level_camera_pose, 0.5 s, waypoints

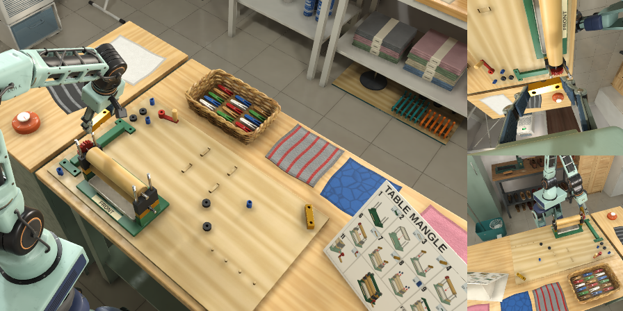R -350 982 889, -30 93 22, -57 2 -82, 75. Base. Camera 1253, 3 79 61, 100 -3 0
R413746472470593522443502418075 B500500500

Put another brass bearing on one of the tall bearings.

R406748463472593524436500424066
